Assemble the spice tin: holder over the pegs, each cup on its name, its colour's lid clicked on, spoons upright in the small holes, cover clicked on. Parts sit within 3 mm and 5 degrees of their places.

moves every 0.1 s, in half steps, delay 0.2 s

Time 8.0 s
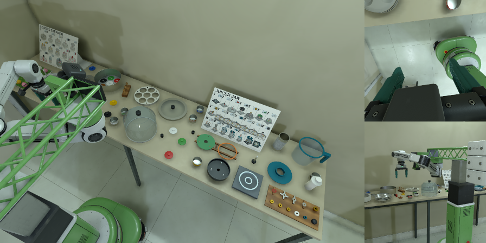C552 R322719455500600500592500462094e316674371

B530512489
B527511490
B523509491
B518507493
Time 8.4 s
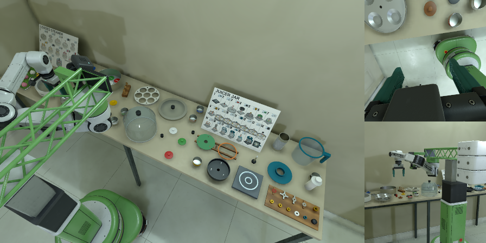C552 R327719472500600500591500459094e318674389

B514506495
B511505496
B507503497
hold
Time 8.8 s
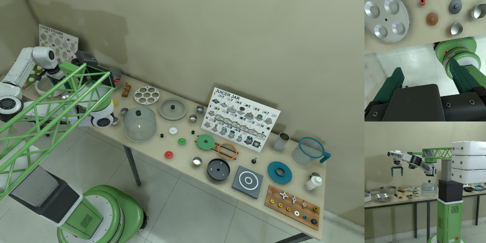C552 R330719481500600500590500457094e319674399

hold
hold
hold
R500496500
R500486500e500486500
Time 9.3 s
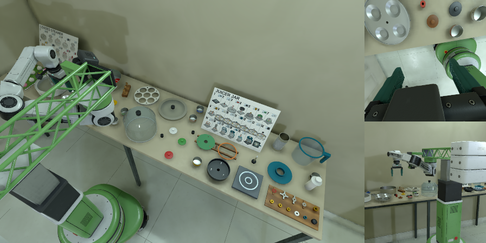C552 R331719482500600500590500456094e320674402

R500472500e500470500
R500458500e500458500
R500450500e500454500
R500444500e502452501
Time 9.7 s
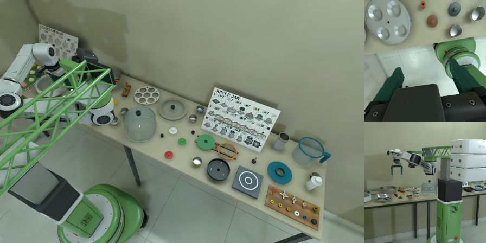C552 R331715482500600500590500456094e320671402

R501452498e500456500
R501456498e500456500
R500454500e500454500
R500454500e500454500
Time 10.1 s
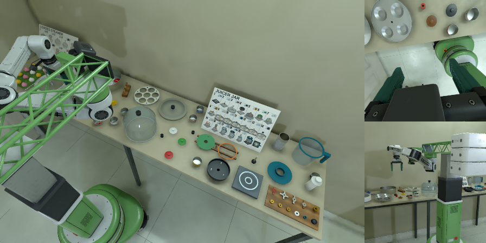C552 R331704482500600500590500456094e320661402

R500454500e500456500
R500456500e500458500
R500458500e500458500
R500458500e500458500
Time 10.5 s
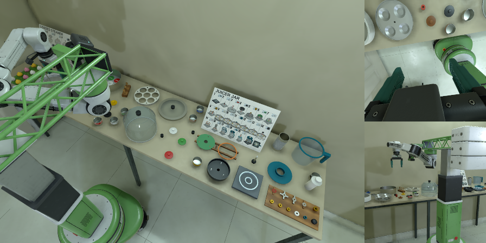C552 R331694482500600500590500456094e320652402

R500460500e500458500
R500468500e498462499
R500480500e498474499
hold
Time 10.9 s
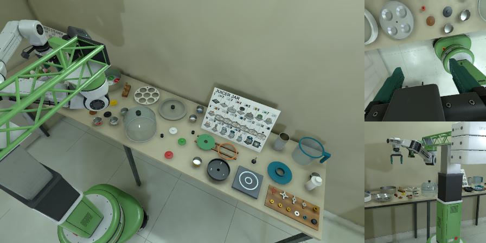C552 R330686482500600500590500456094e320643402

hold
hold
hold
hold
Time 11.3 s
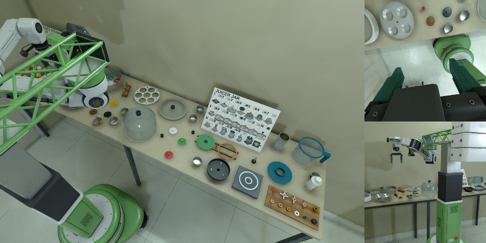C552 R330685482500600500590500456094e320639401

R516518506500498500494
R533542513500496500500
R550564522500492500500e486514528
R560576526500490500500e484516539
R566582528500490500500e483520549
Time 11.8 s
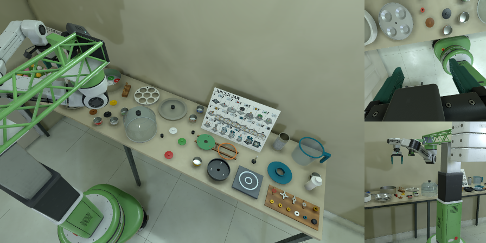C552 R334689484500600500591500458094e319641403

R567584530501490498500e484526558
R567584530501490498500e483528565
R567584530500490500500e483530573
R567584530500490500500e487534579
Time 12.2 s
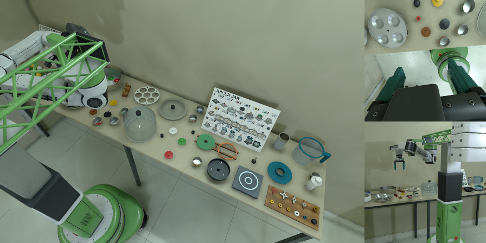C552 R347706490500600500594500465088e315645414

R567584530500490500500e491540586
R568584528501490498500e499540589
R570582529501490498500
R573578532500490500500
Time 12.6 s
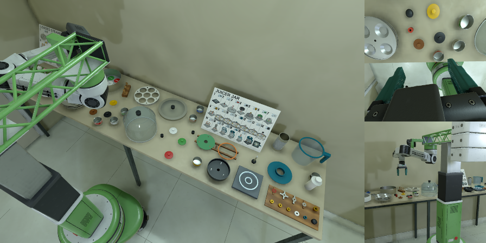C552 R361724496500600499596500472088e313652431

R579572535500490500500
R583564536502488501500
R586558538502488501500e533582601
R592550541500490500500e541612592
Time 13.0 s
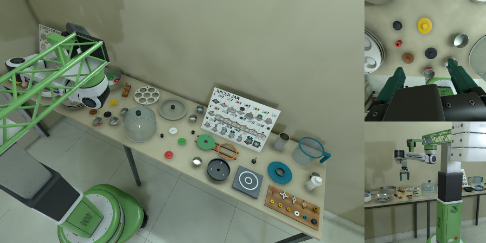C552 R377742503500600499598500479088e315662453

R596542542501490498500e551602587
R598534543501490498500e565592584
R598528543500490500500e573574583
R601526543500490500500e581548584
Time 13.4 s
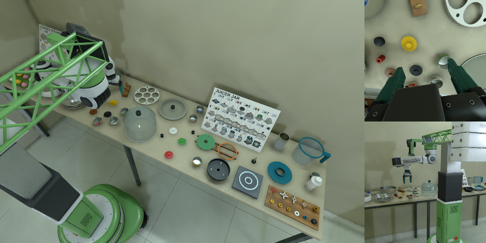C552 R396753511500600500599500488088e324682473

R602524544502490501500e583524584
R602522544503490500500
R599524545501490498500
R595530541501490498500
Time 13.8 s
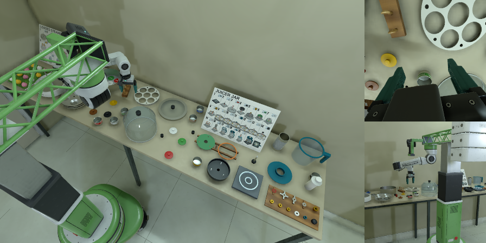C552 R418759521500600499600500495088e341693491

R586534538500490500500
R561536527500492500500
R534534516501494498500e532514512
R513522506
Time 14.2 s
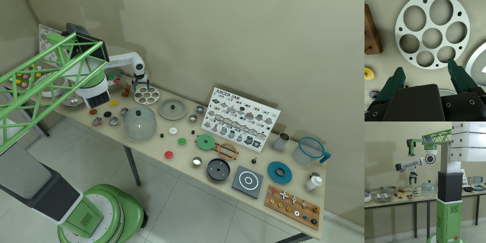C552 R438765529500600499600500503088e360699503

hold
hold
hold
hold
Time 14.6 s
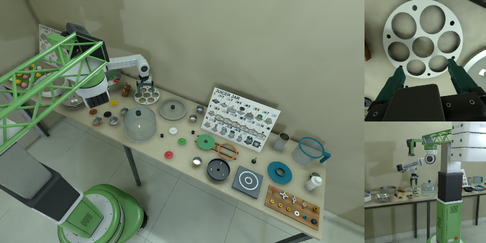C552 R442770531500600499600500505088e365701505

R498510511502500501500
R497524524
R499538528500498500500
R499546526
R500542516
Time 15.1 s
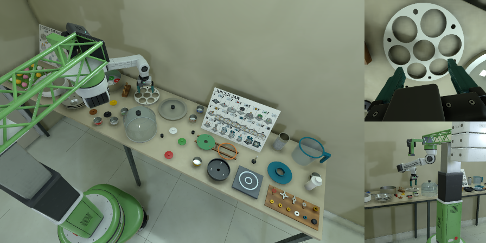C552 R442772534500600500600500505088e366702505

R499532507
R499516502
hold
hold
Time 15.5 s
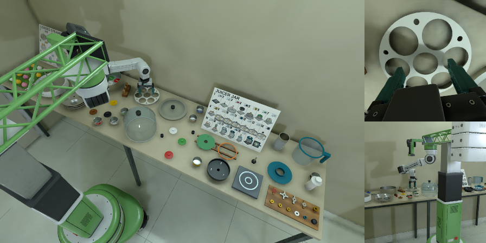C552 R442781538500600500600500506088e368706504

hold
R500500500
R500506500
R500518500
R502526501
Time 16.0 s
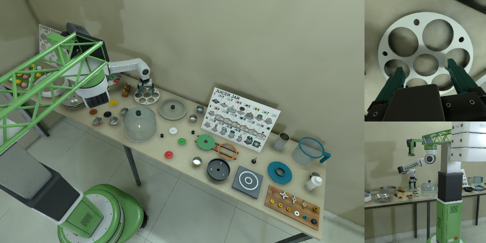C552 R442782538500600500600500506088e368707504

R501524498
R501516498e503502500
R500508500
hold
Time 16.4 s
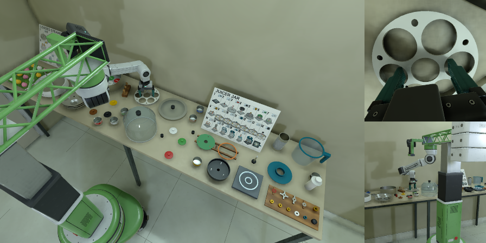C552 R442787538500600500600500506088e369709504

hold
R498498499500500500478
hold
hold
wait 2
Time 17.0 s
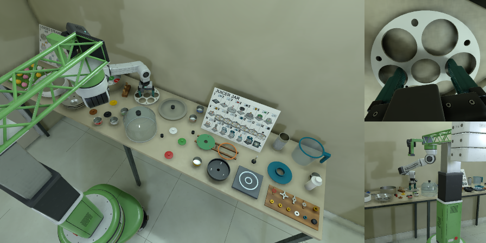C552 R442787538500600500600500506088e369709504

hold
hold
hold
R500474500
R499446502
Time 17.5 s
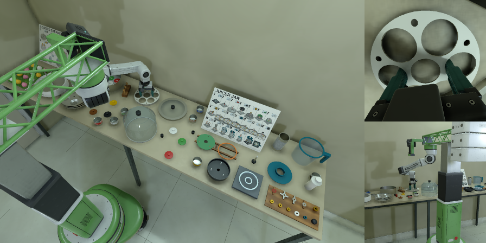C552 R442787538500600500600500506078e369709504

R490418505
R481408507e472448507
R460416515
R441436525
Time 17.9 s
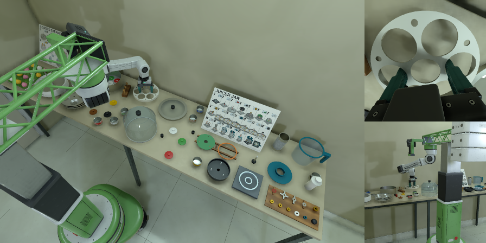C552 R441775539500600500600500506078e367705505

R417462534
R403480540e444480472
R395494544e447486469
R395498544e453490469
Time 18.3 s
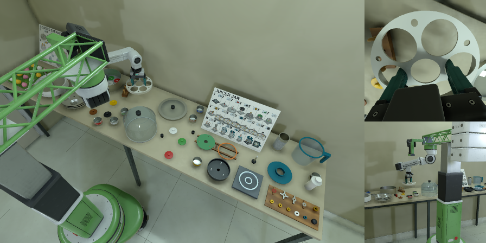C552 R426763544500600500600500506078e358696503

R395498544e458490472
R395498544e463492473
R395500544e470490479
R395500544
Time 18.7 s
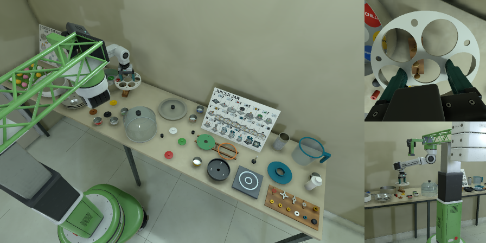C552 R404762554500600500600500506078e347694496

R395498544
R395500544
R398502543e492492493
R406504540e498492499
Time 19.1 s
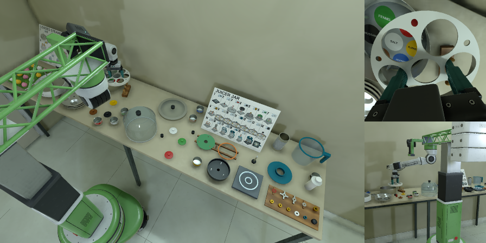C552 R382762563500600500600500506078e342693492

R428508530e503498503
R454512519502500501500
R479510508
hold
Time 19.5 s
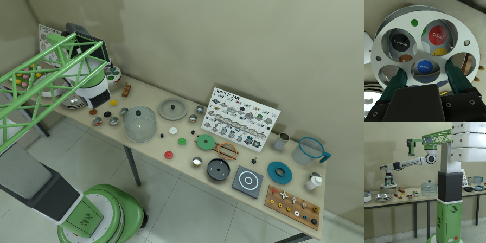C552 R364764571500600500600500506078e342692492

R500500500
hold
hold
R500500500500490500500
R502502501500482500500
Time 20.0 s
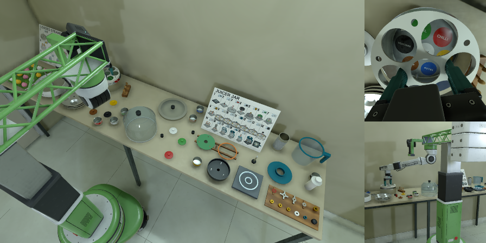C552 R362765571500600500600500506078e342693492

R502506501500472500500
R502508501500466500500
R500508500500462500500
R500508500500462500500
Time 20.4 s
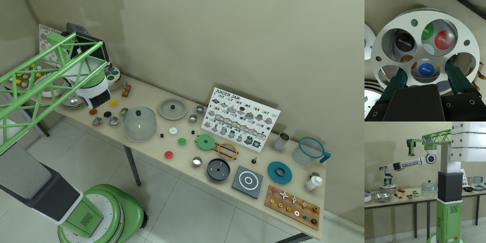C552 R362766572500600500598500522078e342693493

R499510502500464500500
R500512503500468500500e506502505
R502516501500478500500
R500520500500486500500
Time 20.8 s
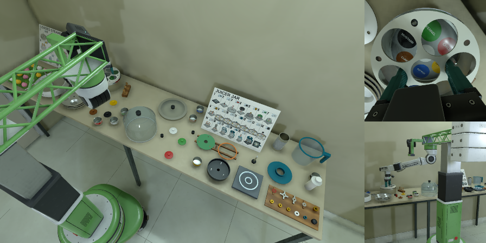C552 R362768572500600500588500547078e343695493

R500538500
R500552500
R501554498
R501544498
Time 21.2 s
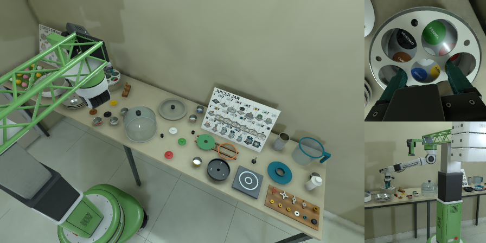C552 R362775572500600500584500555078e345697493

R500530500
R500522500
R500516500
R500516500
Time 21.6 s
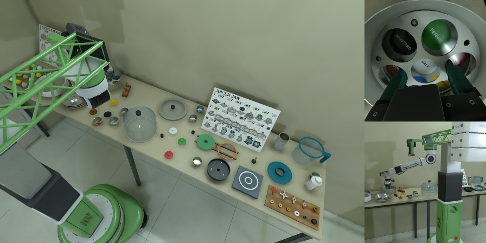C552 R363783572500600500584500555078e348703494

hold
hold
hold
R500500500500500500510
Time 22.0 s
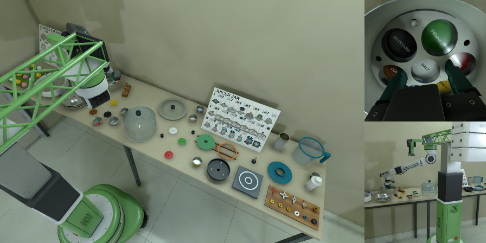C552 R362786572500600500584500555078e349704494

hold
hold
hold
hold
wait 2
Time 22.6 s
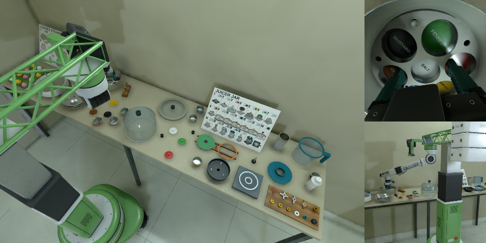C552 R362786572500600500584500555088e349704494

hold
R500474500
R500446500e480468496
R500424500e474456496
R503420497e474454493
R511428488
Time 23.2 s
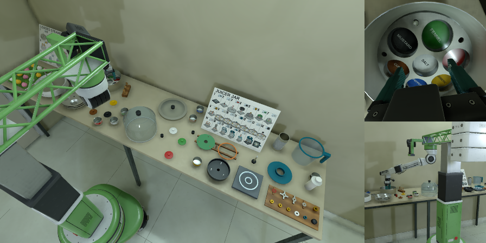C552 R362779572500600500584500555088e347701494

R524440476500502500478
R547452453500504500500
R565460435500506500500
R576470423498506499500e470490471
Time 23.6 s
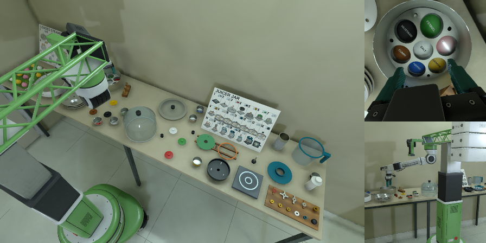C552 R366765568500600501584500554088e341694491

R580474421498506499500e477492477
R580476421498506499500e485496484
R581476422498506499500e491492492
R580476421497506500500
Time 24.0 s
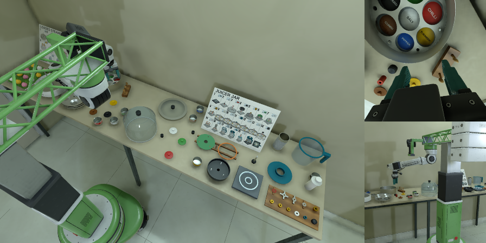C552 R382758552500600501587500550066e335691485

R581476420497506500500
R583478421498506499500
R583478421498506499500e512496516
R581476420498506499500
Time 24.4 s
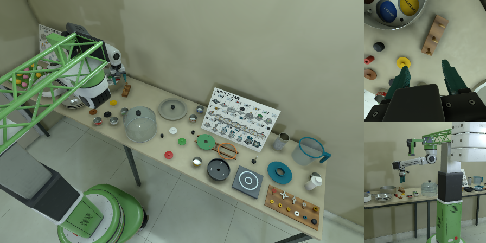C552 R399753536499600501589500546066e334690485

R581476420498506499500
R580476421498506499500
R581476422e545498542
R581476422500504500500e556496549
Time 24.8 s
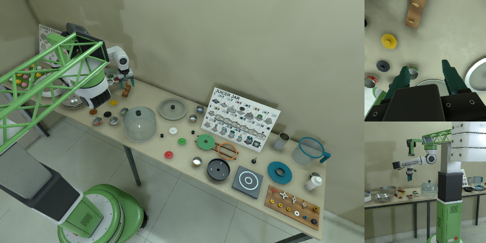C552 R416748519500600500590500543066e338690489

R580476421500506500500e564498551
R580476421498506499500e571500552
R580476421498506499500
R580476421500506500500
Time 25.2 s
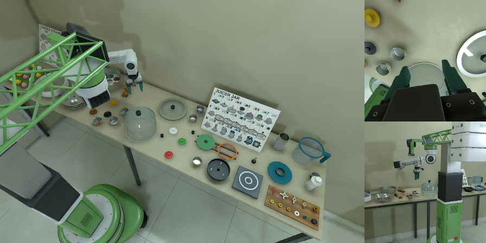C552 R433743502500600501592500539066e349690499

R580478421500506500500
R580480421498506499500e621496545
R581482420498506499500e629494538
R581490420500506500500e635496531
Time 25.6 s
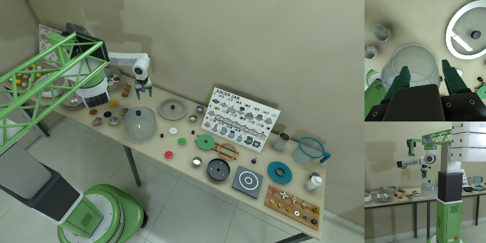C552 R450738486500600501594500535066e369690510

R580500421500506500500
R580512421500506500500
R580522421498506499500
R580528421498506499500e628518482
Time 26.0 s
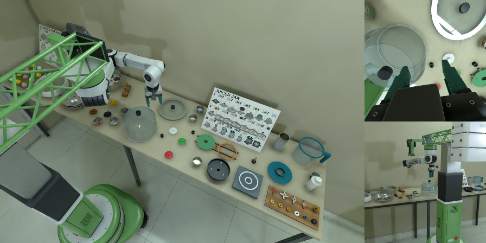C552 R467737469500600501595500531066e398689517

R577528421498506499500e622516474
R577530421500506500500e618518465
R577532424500504500500e612520457
R577530424500504497500e605516451
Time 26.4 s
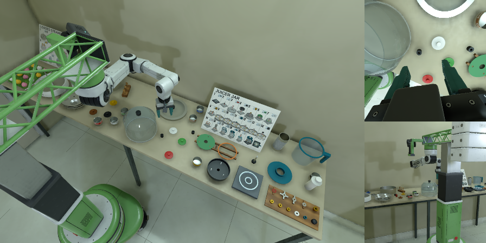C552 R484743452500600500596500527066e426693513

R579530423500506497500e599516445
R579530423498506499500e594516439
R579530423500506500500e589512435
R577530424501506498500e582512431
